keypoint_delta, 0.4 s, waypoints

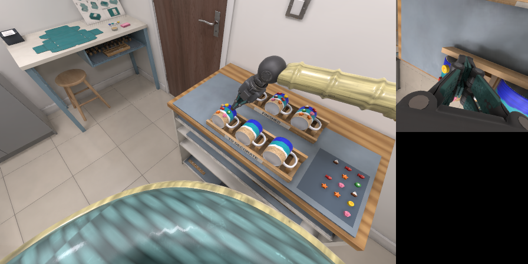R 181 515 554, -27 92 28, 66 39 -64, 0. Base. Camera 1440, 0 80 61, 100 0 0

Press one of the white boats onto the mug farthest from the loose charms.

R496510503502500499502500499 B500500500
